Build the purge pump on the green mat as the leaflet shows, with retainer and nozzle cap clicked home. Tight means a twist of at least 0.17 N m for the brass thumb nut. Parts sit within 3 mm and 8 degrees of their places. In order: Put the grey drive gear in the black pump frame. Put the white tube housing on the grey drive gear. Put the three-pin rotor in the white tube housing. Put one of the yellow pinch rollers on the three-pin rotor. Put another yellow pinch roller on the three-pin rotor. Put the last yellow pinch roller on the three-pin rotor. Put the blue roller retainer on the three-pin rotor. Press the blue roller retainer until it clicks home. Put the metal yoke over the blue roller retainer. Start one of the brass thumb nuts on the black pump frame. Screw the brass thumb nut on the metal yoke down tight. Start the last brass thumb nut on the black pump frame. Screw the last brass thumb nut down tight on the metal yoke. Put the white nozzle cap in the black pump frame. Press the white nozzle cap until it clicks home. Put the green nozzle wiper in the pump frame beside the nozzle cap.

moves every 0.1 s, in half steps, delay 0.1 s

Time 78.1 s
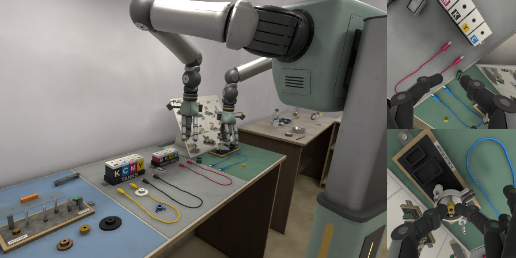C515 R553589535501600497534497406007t500486645i523578645m500511647r477578645e616478542 L503571489500600500492500600024t500521645i523397629m500480647r477398629e469465434

R503504500
R503508500
R502508497
R501508498
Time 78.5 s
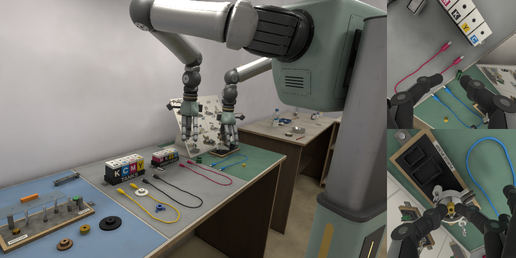C515 R552590535501600496534496406007t500486645i523578645m500511647r477578645e616479542 L503571489500600500492500600024t500521645i523397629m500480647r477398629e469465434

R501508498
R501508498
hold
hold
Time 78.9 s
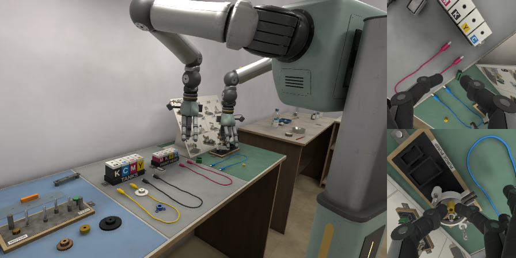C515 R552592535501600496534496406007t500486645i523578645m500511647r477578645e615480541 L503571489500600500492500600024t500521645i523397629m500480647r477398629e469465434

hold
Rt500503499m500495498
R503496500t500501500m500499500
Rt500499500m500501500
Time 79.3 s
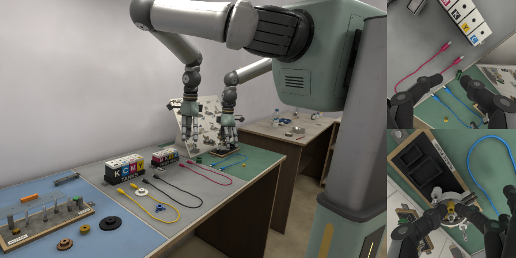C515 R552592535501600496534496406008t500486645i523578645m500511647r477578645e615480541 L503571489500600500492500600024t500521645i523397629m500480647r477398629e469465434

hold
Rt500499500m500501500
Rt500498500
Rt500495500i500502499m500505500r500502499
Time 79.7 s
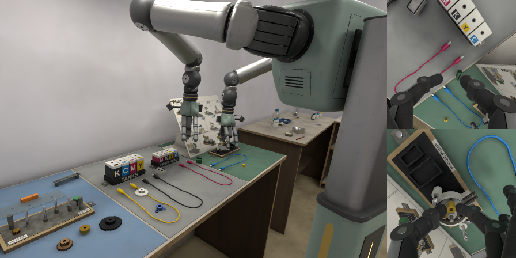C515 R552592535501600496534496406011t500485645i523578645m500513647r477578645e615480541 L503571489500600500492500600024t500521645i523397629m500480647r477398629e469465434

Rt500495500i500512494r500513493
Ri500514492r500518489
R503498500t500496500i500514492r500517489
R503498500t500496500i500513491r500512491
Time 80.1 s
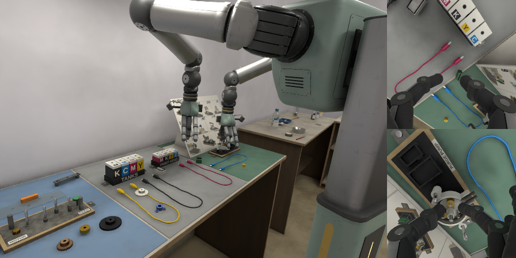C515 R552592535501600496534496406018t500481645i523587641m500517647r477588640e615480541 L503571489500600500492500600024t500521645i523397629m500480647r477398629e469465434

Rt500496501i500511492r500508494
R503488500t500493501i500507494m500503500r500505496
R503468500t500489501i500504496m500507500
R508442499t500490500m500510499r500501499 L513500500500498500500
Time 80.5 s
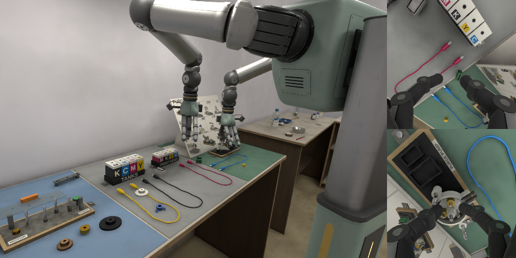C515 R552590535501600496534496406025t500476645i523601631m500519647r477602630e616478542 L503571489500600500492500600024t500521645i523397629m500480647r477398629e469465434

R519418502t500490500i500504496m500511500e525446509 L533500500500496500500
R544418511i500504496m500509500e551440516 L559502502500494500500
R580438524500500500500m500506500r500502498 L586504506500492500500
R606466533502500501500 L607506509500490500500
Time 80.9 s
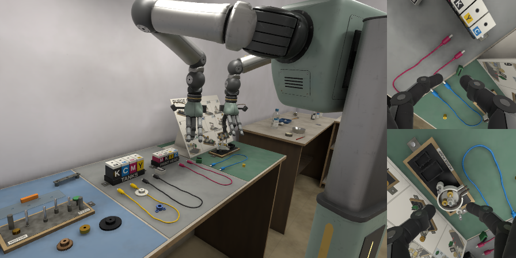C515 R559574537501600497534497406047t500466645i523599633m500531647r477601631e628467545 L512572489500600500488500599024t500521645i523397629m500480647r477398629e472466441

R618488537 L618508510500490500500
R620498537 L622510508500488500500e560512589
R617498535503500500500i500504496 L621508507500488500500
R614498532e604492496 L618508507500488500500
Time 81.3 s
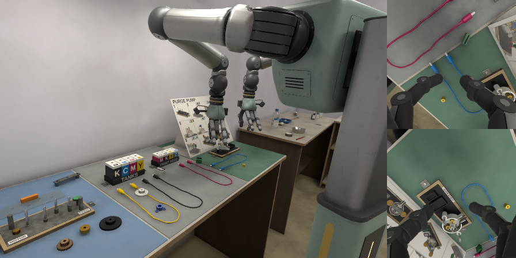C515 R581572544500600497534497406050t500465645i523598633m500533647r477601631e647465548 L534574492500600500481500598024t500521645i523397629m500480647r477398629e480468455

R614498532503500500500e604494489 L619508506500488500500
R610500531e601502484 L615518505500488500500
R601500530i500504496e589504480 L606536506501490498500
R580498524503500500500e569502480 L578556504501492498500
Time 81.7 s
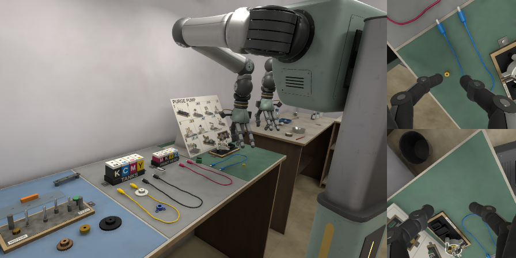C515 R609572553500600499534499406050t500465645i523598633m500533647r477601631e676465545 L563577494499600500471500596024t500521645i523397629m500480647r477398629e503475477

R553498516 L536576502
R526498505 L506576499
R507498500i500504496 L495556496
L495532496
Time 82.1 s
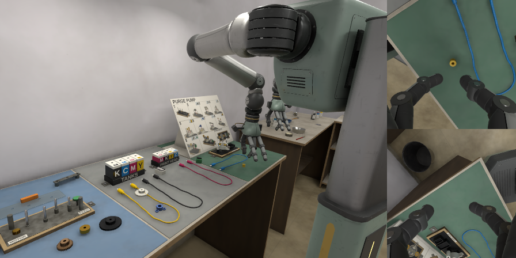C515 R619572556499600500534500406050t500465645i523598633m500533647r477601631e683465542 L571591495499600500469500595024t500521645i523397629m500480647r477398629e509485479

hold
hold
Ri500504496
hold
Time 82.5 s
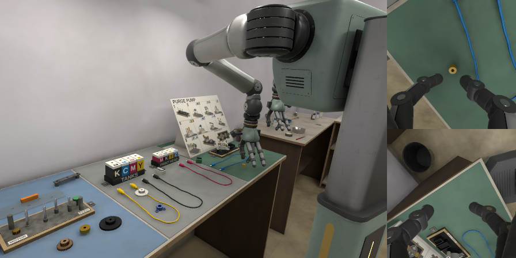C515 R619572556500600500534500406050t500465645i523598633m500533647r477601631e683465542 L570596495500600500469500595024t500521645i523397629m500480647r477398629e509488479

hold
hold
R496496495i500504496 L497500498
hold
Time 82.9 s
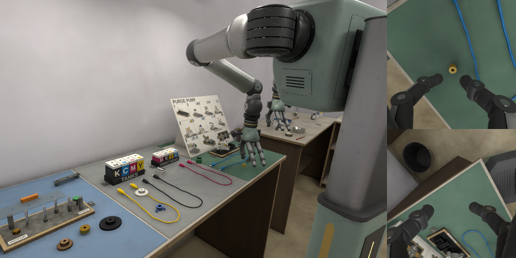C515 R619572556500600500534500406050t500465645i523597634m500533647r477601631e683465542 L570596495500600500469500595024t500521645i523397629m500480647r477398629e509487479

hold
hold
Ri500504497 L498514499
L497530500
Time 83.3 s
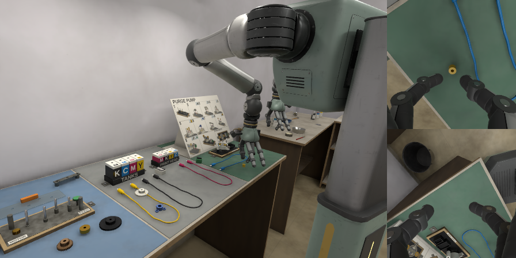C515 R619571556500600500534500406050t500465645i523597634m500533647r477601631e683465542 L570597495500600500469500595024t500521645i523397629m500480647r477398629e509488479

L500532500
Ri500504496 L500526500
L500514497
Ri500504497
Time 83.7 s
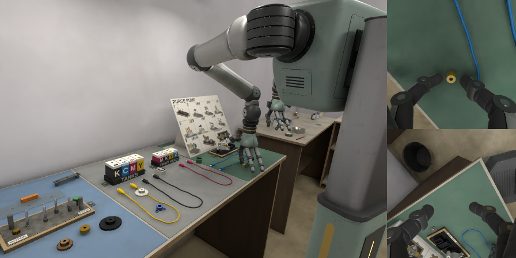C515 R619571556500600500534500406050t500465645i523600632m500533647r477601631e683465542 L570603495500600500469500595023t500521645i523397629m500480647r477398629e510492479

Ri500502498
Ri500503497
Lt500498500m500502500
Lt500495500m500505500
L497498498
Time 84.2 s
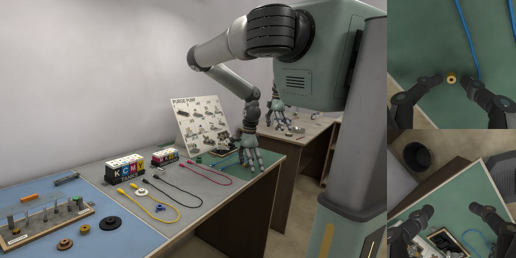C515 R619571556500600500534500406050t500465645i523602630m500533647r477601631e683465542 L570603495500600500469500595023t500521645i523397629m500480647r477398629e510492479

L497500498t500495500m500505500
L498502499t500495500m500505500
Lt500495500m500505500
L501502496t500495500m500505500
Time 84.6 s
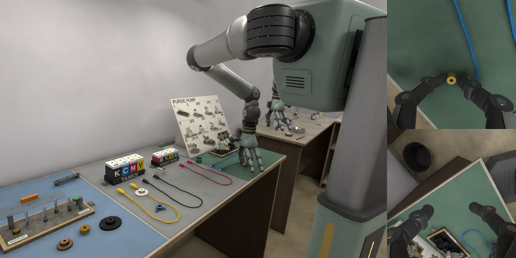C515 R619571556500600500534500406050t500465645i523603629m500533647r477601631e683465542 L569603495500600500469500595013t500516645i523397629m500486647r477398629e510492479

Lt500498499m500503499
Lt500495498i500503503m500507497r500503503
Lt500493497i500506505m500510496r500506505
Li500506505r500506505
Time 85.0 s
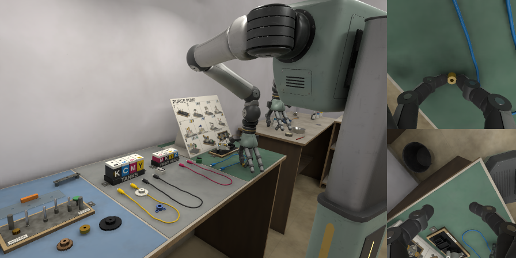C515 R619571556500600500534500406050t500465645i523603629m500533647r477601631e683465542 L570603495500600500469500595010t500515645i523398629m500488647r477398629e510492479

Li500506505m500510496r500506505
Li500506505r500506505
L501498496i500506505r500507505
L501484496i500506504r500507504
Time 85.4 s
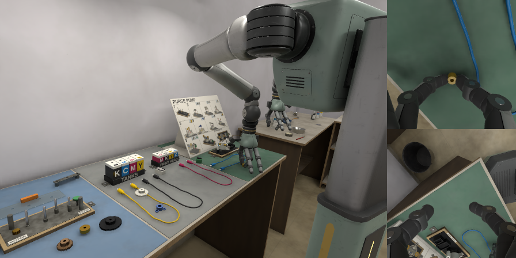C515 R619571556500600500534500406050t500465645i523603629m500533647r477601631e683465542 L570603495500600500469500595008t500514645i523406636m500489646r477406636e510492479

L500464497t500494498m500508497r500507504
L500438497t500496499i500501500m500505498r500506503
L498418499500498500500r500502501
L491406508500488500500i500501500r500499499e488436499
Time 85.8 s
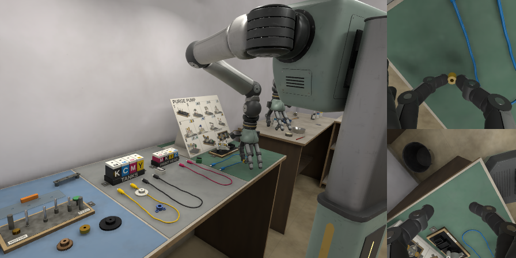C515 R619571556500600500534500406050t500465645i523603629m500533647r477601631e683465542 L570595495500600500469500595009t500514645i523411640m500488647r477414641e508488479

L483408522500476500500r500497498
L471440548498454499500m500507497
L456474570498436499500t500495498i500501501m500508497r500500501
L448492581500428500500i500502501m500507497r500502501
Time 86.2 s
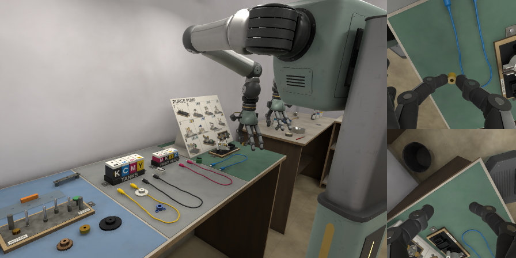C515 R619571556500600500534500406050t500465645i523603629m500533647r477601631e683465542 L566578501500600500451500587009t500514645i523412640m500488647r477412640e504476477

L448498581500426500500e497504500
L449502579500426500500t500494498i500503502m500509497r500503502e510488507
L452504576503430500500i500504502m500510496r500503502e511494509
L461524561503444500500t500493497i500505503r500505503e514518508
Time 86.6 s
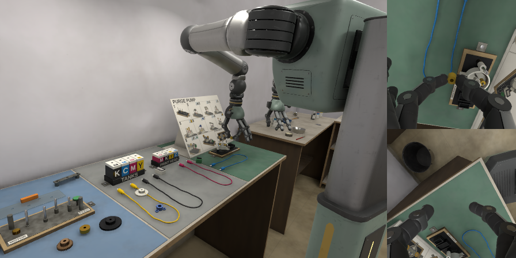C515 R619572556500600500534500406050t500465645i523603629m500533647r477601631e683465542 L555577519500600499412501547009t500514645i523414641m500488646r477414641e504476477

L472548539500460500500i500506503
L485546519502480501500r500504502
L494534505t500495498m500509497r500503501
L500518497i500500499m500508497r500501500
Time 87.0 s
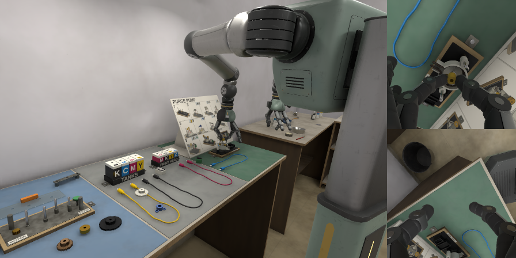C515 R619571556500600500534500406050t500465645i523603629m500533647r477601631e683465542 L548586530500600499401500517008t500514645i523420644m500488646r477420644e507482479

Lt500497499i500496498m500505498r500496498
Li500493496r500492496
Li500492496m500506498r500492496
Lt500497499i500494497r500494496
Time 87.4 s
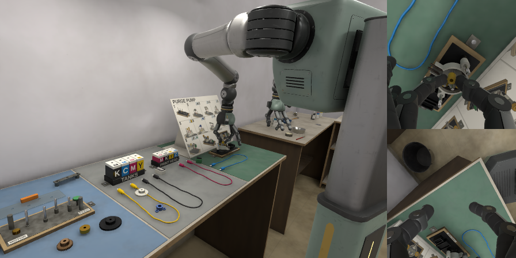C515 R619571556500600500534500406050t500465645i523603629m500533647r477601631e683465542 L548588529500600500402500517009t500514645i523417642m500487647r477417643e507483479

L496496502496500499500i500495498r500496498
L492494504491500498500
L496494502494500498500
L498496499i500499499r500499499
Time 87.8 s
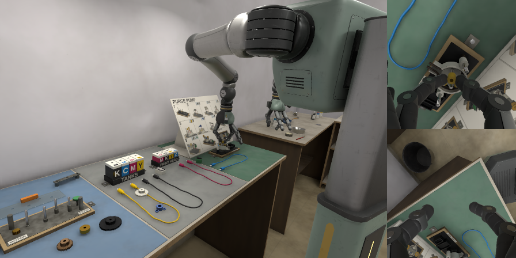C515 R619571556500600500534500406050t500465645i523603629m500533647r477601631e683465542 L548587530501600496402502517009t500514645i523410639m500488647r477410639e509482480

Li500498498
hold
Li500500499
hold
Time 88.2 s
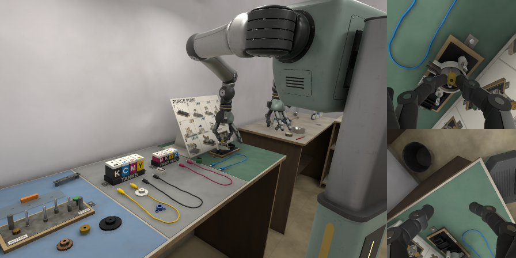C515 R619571556500600500534500406050t500465645i523603629m500533647r477601631e683465542 L548587530501600496402502518009t500514645i523409638m500488647r477409638e509482480

hold
L502500497
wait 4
L497500498
L497502498501500498500
